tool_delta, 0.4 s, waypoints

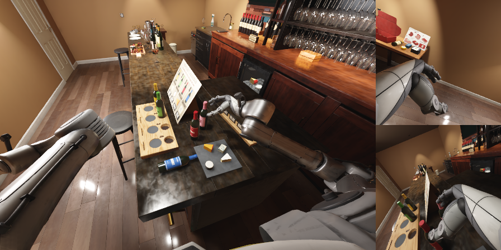R 110 404 537, -80 55 23, 28 0 96, 75, tips 11 5 134, 26 97 136, 7 97 135, -11 43 71. L -773 511 325, -55 54 64, 75 -1 66, 66, tips 12 -10 134, 25 -91 136, 6 -92 135, -11 -43 71. Base. Head -18 44. Camera 633, 0 69 72, 100 0 0

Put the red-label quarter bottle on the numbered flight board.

R395494545505499496499t500500500i500500500m500500500r500500500 L500500501500500500499t500500500i500500500m500500500 B500500500
